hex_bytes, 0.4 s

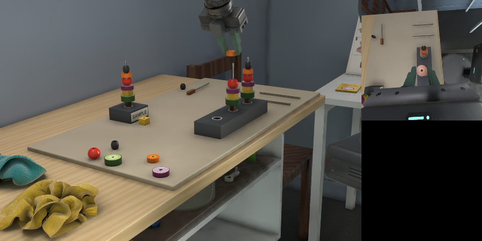R 127 245 1356, 26 87 43, 85 1 -53, 28. Base. Camera 461, -1 31 95, 100 3 0

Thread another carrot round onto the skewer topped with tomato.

79A84584B800800800C0D800800800
